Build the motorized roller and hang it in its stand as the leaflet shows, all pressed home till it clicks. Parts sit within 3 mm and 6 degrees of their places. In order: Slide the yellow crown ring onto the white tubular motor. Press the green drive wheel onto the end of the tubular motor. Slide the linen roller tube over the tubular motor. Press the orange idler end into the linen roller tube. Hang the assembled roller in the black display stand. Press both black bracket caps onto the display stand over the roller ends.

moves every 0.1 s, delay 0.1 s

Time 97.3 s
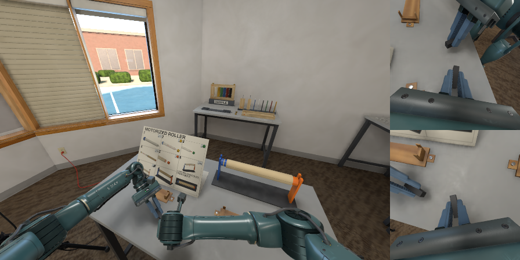C526 R484639318499590543600500502012e559583286 L460638329555568452434501425013e404590285

R550482509500505500500 L528483513499482500500
R552483510500505500500 L529485514499480499500e503507495
R553485510500505499500 L529487514500480499500
R553485510500506499500 L529488515500480499500
R554486510500506499500 L528487515500480500500
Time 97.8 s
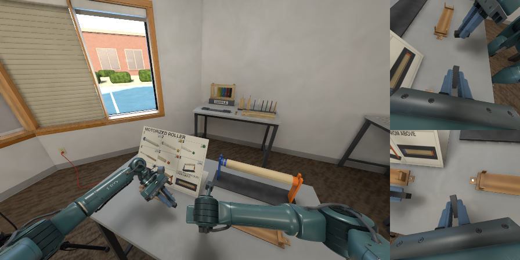C526 R509630322502590543600500494012e582577285 L474630335568568472462500408013e404592283

R554486510499505500500 L528487514500480500500
R554486511500505500500 L528487514500481500500
R554486510500505500500e537481480 L528488514500481499500
R554486510500505500500 L527487515500480499500
R554485510500505499500 L526488515500480499500
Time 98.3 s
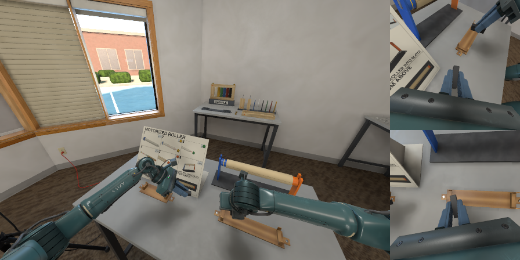C526 R538622328507590542599500484012e603569275 L490623343573568497497500400013e407594283

R554486510500506499500 L526487516500480500500
R554486511500506500500 L525487517500480500500
R554486511500505500500 L524487517500481500500
R554485511500505499500 L522488517499481499500
R554485510500505499500 L522488517499480499500
